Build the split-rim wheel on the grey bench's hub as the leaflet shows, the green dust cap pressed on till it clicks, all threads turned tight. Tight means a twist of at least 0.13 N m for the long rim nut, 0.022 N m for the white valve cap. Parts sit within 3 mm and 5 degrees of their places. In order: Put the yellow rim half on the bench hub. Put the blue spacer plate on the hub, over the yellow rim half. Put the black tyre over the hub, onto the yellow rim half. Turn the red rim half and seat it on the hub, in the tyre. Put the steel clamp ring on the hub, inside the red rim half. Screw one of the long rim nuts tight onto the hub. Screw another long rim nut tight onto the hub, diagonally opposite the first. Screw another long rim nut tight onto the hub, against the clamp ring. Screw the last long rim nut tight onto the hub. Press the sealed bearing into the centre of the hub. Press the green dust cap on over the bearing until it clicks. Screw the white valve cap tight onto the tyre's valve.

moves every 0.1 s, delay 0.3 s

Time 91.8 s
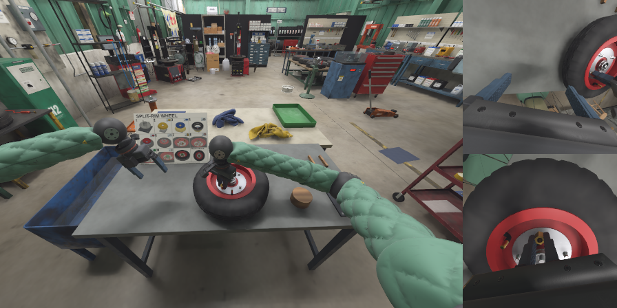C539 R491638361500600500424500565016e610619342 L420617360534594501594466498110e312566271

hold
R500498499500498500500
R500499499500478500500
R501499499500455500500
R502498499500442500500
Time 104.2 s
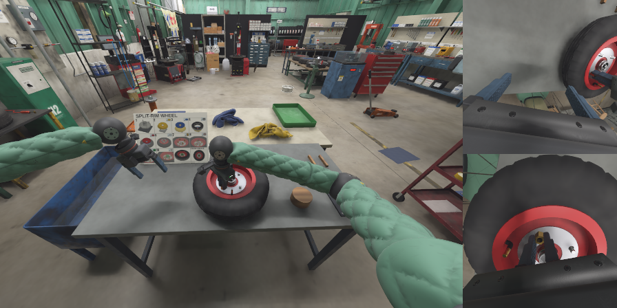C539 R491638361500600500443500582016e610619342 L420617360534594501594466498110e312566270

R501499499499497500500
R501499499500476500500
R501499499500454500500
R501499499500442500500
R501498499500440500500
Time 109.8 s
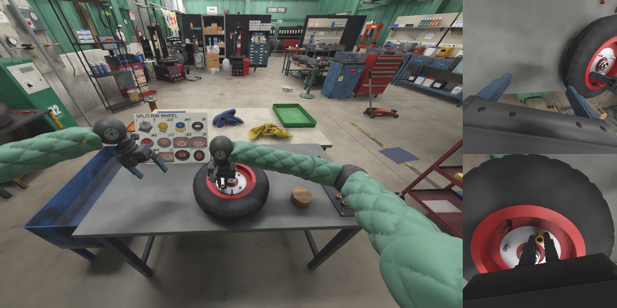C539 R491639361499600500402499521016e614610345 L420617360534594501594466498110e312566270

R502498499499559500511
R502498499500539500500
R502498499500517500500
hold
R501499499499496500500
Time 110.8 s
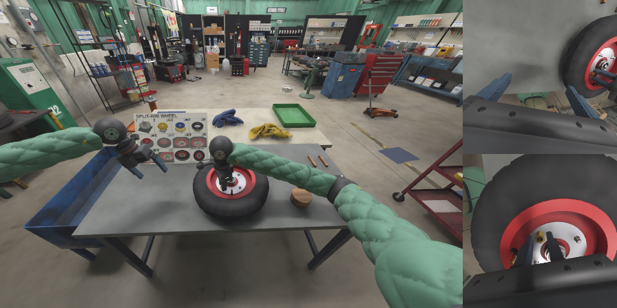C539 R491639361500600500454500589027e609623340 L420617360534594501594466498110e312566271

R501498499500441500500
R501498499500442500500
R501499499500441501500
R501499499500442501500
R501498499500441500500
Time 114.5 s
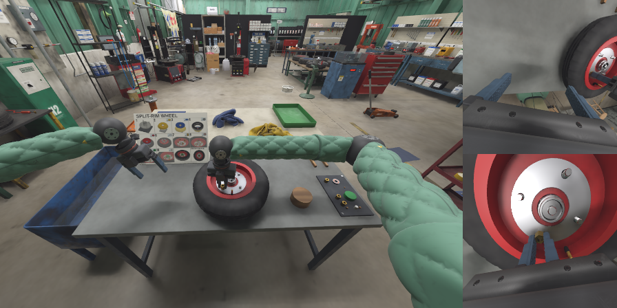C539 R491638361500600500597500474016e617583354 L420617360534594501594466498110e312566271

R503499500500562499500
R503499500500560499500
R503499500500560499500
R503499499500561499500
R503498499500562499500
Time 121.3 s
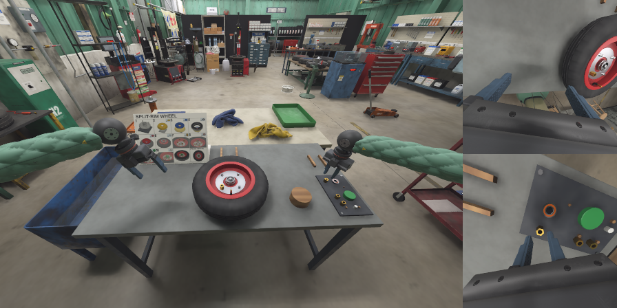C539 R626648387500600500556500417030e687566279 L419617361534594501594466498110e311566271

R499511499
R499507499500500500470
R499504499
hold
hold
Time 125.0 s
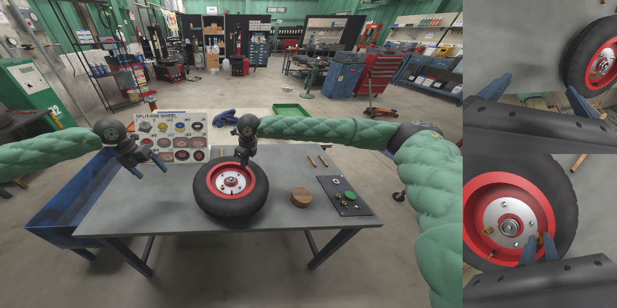C539 R514627382499600504559498581016e636565345 L420617360534594501594466499110e312566270

hold
R501498499
hold
hold
hold
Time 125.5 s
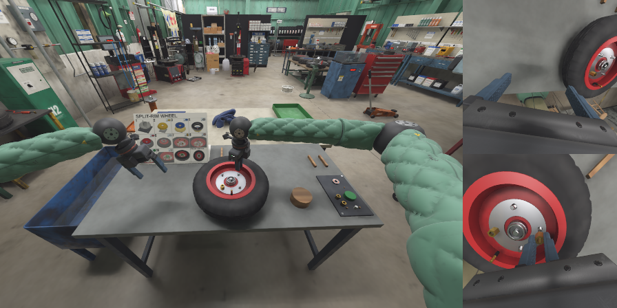C539 R509630381500600500552500585016e631567348 L420617360534594501594466498110e312566270

R502499499
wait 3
R501503499e497501502
R501507499
R501510499
R501512499
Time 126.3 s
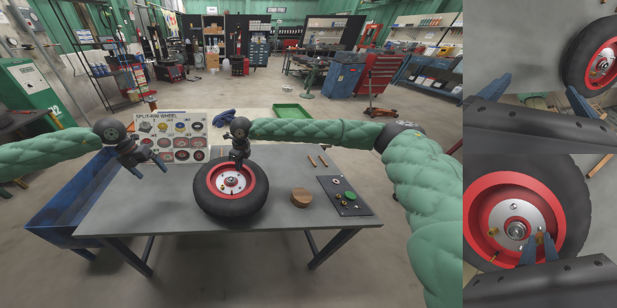C539 R510630381500600500552500585016e631567348 L420617360534594501594466498110e312566270

R502511499
R502509499
R501507499
R501507499
hold
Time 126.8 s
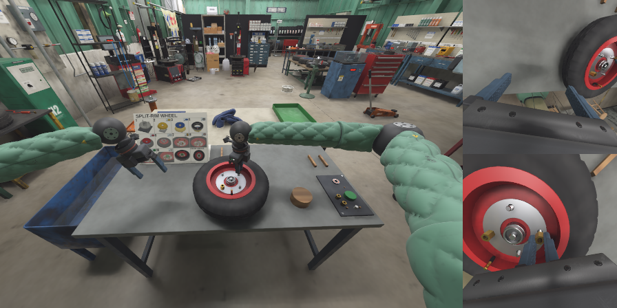C539 R510635381500600500552500585016e631568348 L420617360534594501594466498110e312566270

hold
R502501500500523500500
R502501500500546500500
R502501499500557500500
R501501499500559500500e498510500
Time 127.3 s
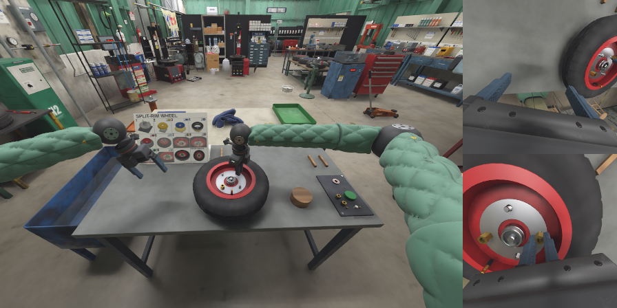C539 R510637381500600500552500585016e631570348 L420617360534594501594466498110e312566271

R501501499500560500500
R501501499500560500500
R501501499500560500500
R501501499500560500500
R501501499500561500500e499511499
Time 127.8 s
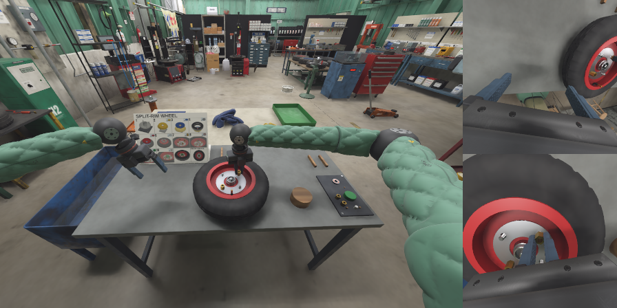C539 R510637381500600500599500511016e631573348 L420617360534594501594466498110e312566271

R501500499500561500500
R501500500500560500500
R501500500500560500500
R501500500500559500500
R501500500500560500500
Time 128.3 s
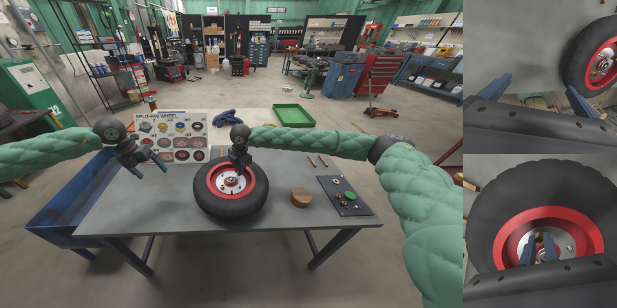C539 R510638381500600500559500419016e631578347 L420617360534594501594466498110e312566271

R501500500500559500500e498511499
R501500500500560500500
R501500500500559500500
R501500500500560500500
R501500500500560500500
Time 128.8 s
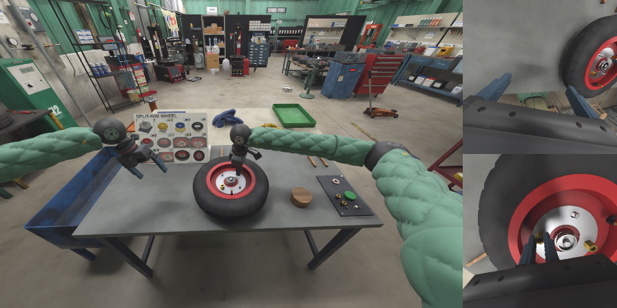C539 R510638381500600500460500408016e631584346 L420617360534594501594466498110e312566271

R501500500500560500500
R501500500500560500500
R501500500500560500500e495513499
R501500500500560500500
R501500500500560500500
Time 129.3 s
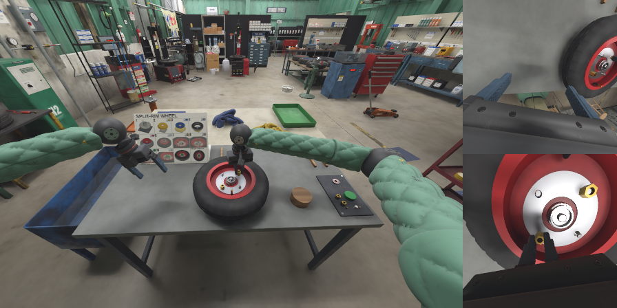C539 R510638381500600500401500488016e630590344 L420617360534594501594466498110e312566271

R501500500500561500500
R501500500500561500500
R501500500500559500511
R501500500500544500500
R501500500500520500500
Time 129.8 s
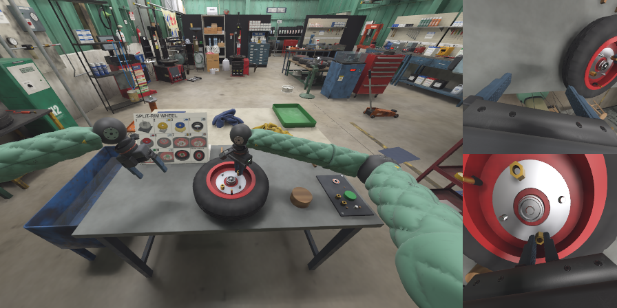C539 R510637381500600500439500579016e629597343 L420617360534594501594466498110e312566271

R501499499500505500500
hold
R501497498500484500500
R501498499500461500500e501487505
R501498499500445500500
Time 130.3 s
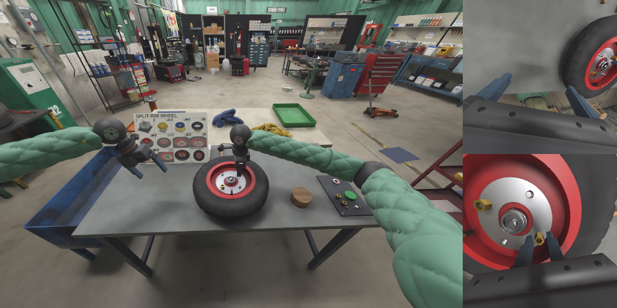C539 R510638381500600500494500600027e628602341 L420617360534594501594466498110e312566270

R501499499500441500500
R501499499500442500500
R501499499500442501500
R501498499500440501500
R501498499500441500500
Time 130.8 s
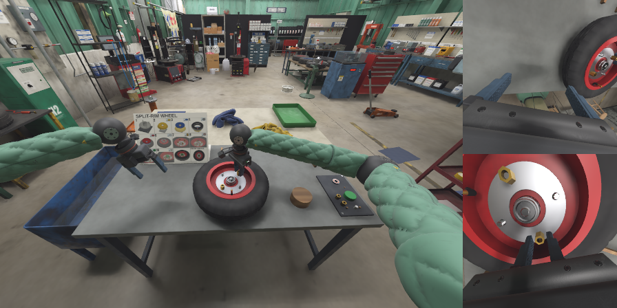C539 R510638381500600500434500575027e629596343 L420617360534594501594466498110e312566270

R501498499500442500500e500485505
R501499499500442500500
R502499499500441500500
R501499499500441501500
R501498499500441501500
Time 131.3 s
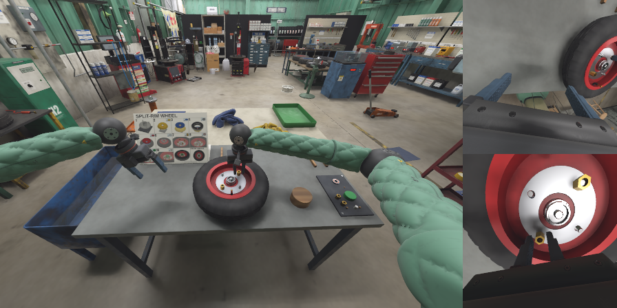C539 R509638381500600500402500482027e630590345 L420617360534594501594466498110e312566270

R501498500500441500500
R501499499500442500500
R500499499500442500500e499489504
R501498499500442501500
R501498499500441500500
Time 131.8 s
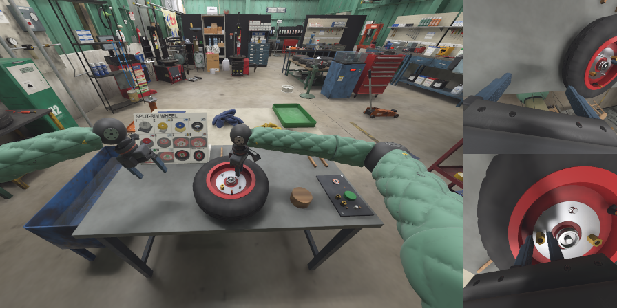C539 R510638381500600500466500406027e631584346 L420617360534594501594466498110e312566270

R501499499500442500500
R500499499500440500500
R501499499500441501500
R501498499500442501500e498490503
R501498499500441500500
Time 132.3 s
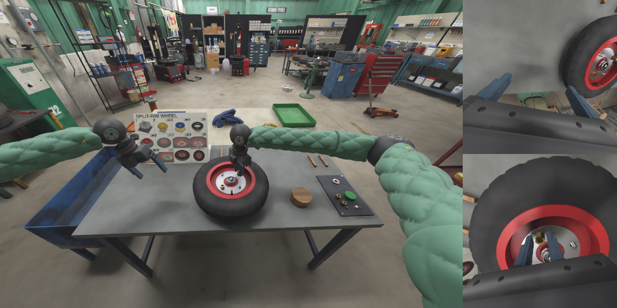C539 R510638381500600500563500422027e631578347 L420617360534594501594466498110e312566270

R501498499500440500500
R501499499500441500500
R501499499500454500473
R501499499500476500500
R501499499
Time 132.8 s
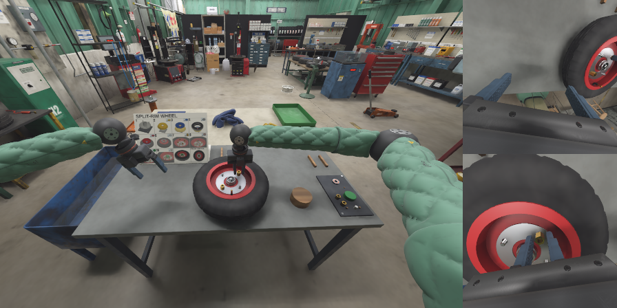C539 R510638381500600500599500516027e631573348 L420617360534594501594466498110e312566270

hold
hold
hold
hold
R501499499501524500500
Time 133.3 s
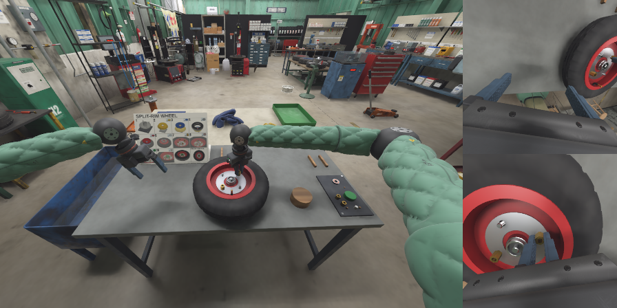C539 R510638381500600500584500555016e631572348 L420617360534594501594466498110e312566270

R501499499501547500500
R501499499500558500500e497507501
R501498499500559500500
R501498499500558500500
R501498499500560500500
R501498499500560500500
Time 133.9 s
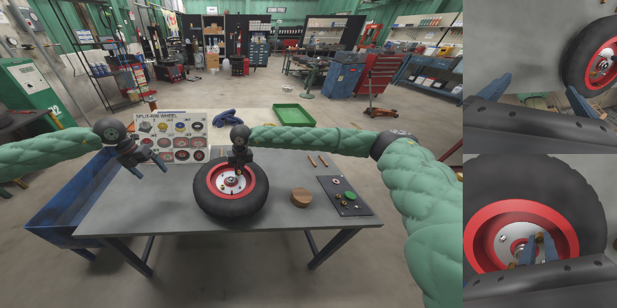C539 R510638381500600500600500505016e631574348 L420617360534594501594466498110e312566270

R501498500500560500500
R501498500500559500500
R501498500500559500500
R501498500500560500500
R501498500500560500500e496510500
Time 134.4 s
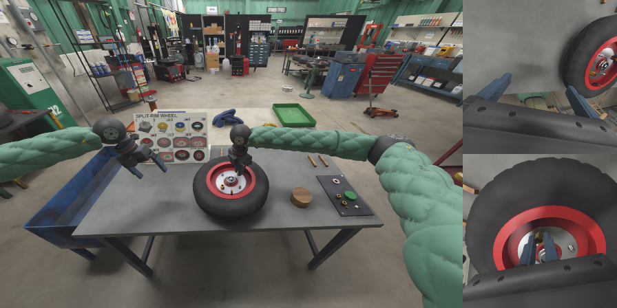C539 R510638381500600500556500417016e631578347 L420617360534594501594466498110e312566270

R501498500500560500500
R501498500500560500500
R501498500500560500500
R501498500500559500500
R501498500500559500500
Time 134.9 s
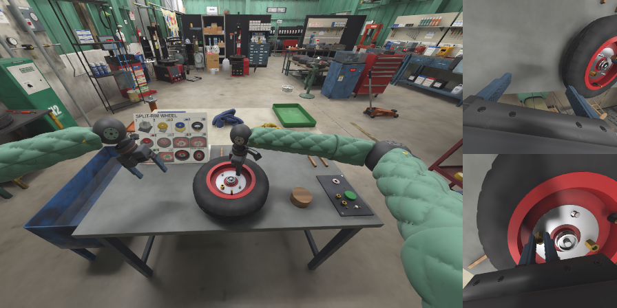C539 R510638381500600500457500410016e631584346 L420617360534594501594466498110e312566270

R501498500500558500500e496511499
R501498500500559500500
R501498500500559500500
R501498500500559500500
R501498500500559500500
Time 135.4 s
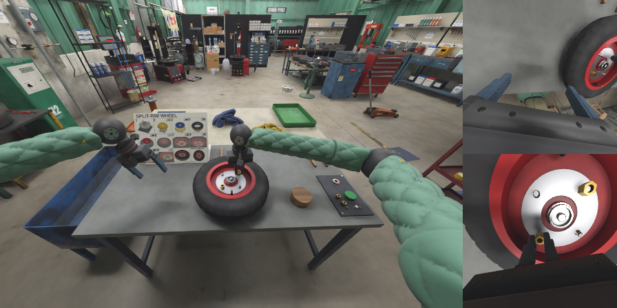C539 R510638381500600500400500492016e630590344 L420617360534594501594466498110e312566270

R501498500500560500500
R501497500500560500500
R501497500500558500511e494514498
R502497500500540500500
R501497500500519500500
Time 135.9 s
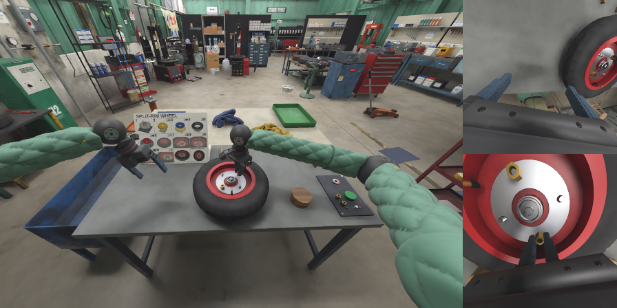C539 R510638381500600500442500582016e629598342 L420617360534594501594466498110e312566270

hold
R501499498500498500500
R501499498500481500500
R501499499500459500500
R501499499500445500500
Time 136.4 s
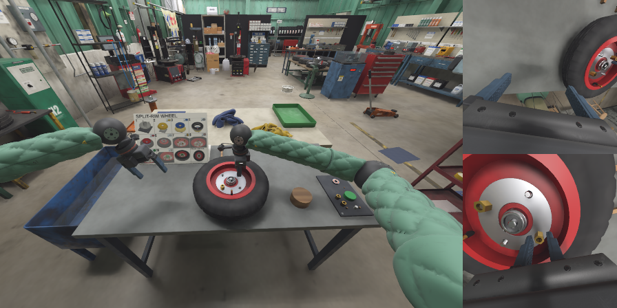C539 R510638382500600500497500600027e628602341 L420617360534594501594466498110e312566270

R501499499500441500500
R501498499500441500500
R501498499500441500500e500485506
R501498499500441501500
R501499499500442501500
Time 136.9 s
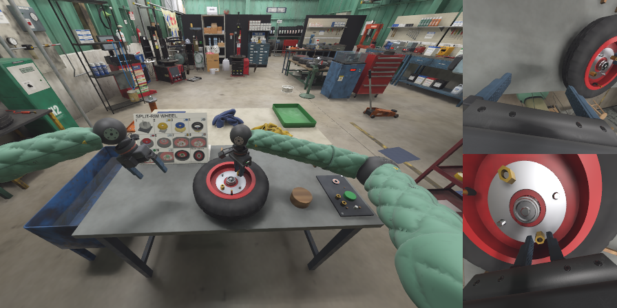C539 R510638381500600500434500575027e629597343 L420617360534594501594466498110e312566270

R501499499500442500500
R501499499500442500500
R501498500500442500500e498487505
R501498500500442501500
R501498499500440500500
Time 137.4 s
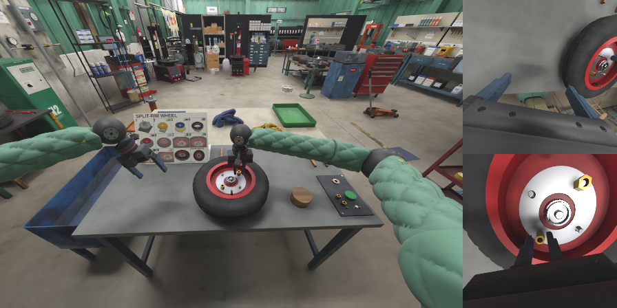C539 R510638381500600500402500481027e630589344 L420617360534594501594466498110e312566270

R501499498500441500500
R500499498500440500500
R501498499500442501500e499490503
R501498499500441501500
R501498500500441500500
